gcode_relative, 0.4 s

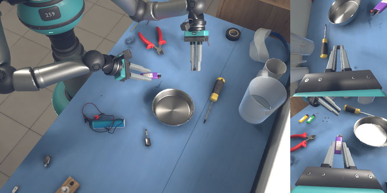R 288 279 62, 2 78 -63, 96 -19 -20, 23. L 305 467 57, 71 -19 -68, -59 -69 -42, 10. Camera 844 114 885, -49 14 -86, 28 96 -1

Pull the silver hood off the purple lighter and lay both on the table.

T1 G91 G1 X-4.9 Y-18.8 Z-11.3 A1.1 B-7.9 C-0.1 S0.2
T2 G91 G1 X2.7 Y12.2 Z-5.8 A-10.3 B6.7 C8.9 S0.2
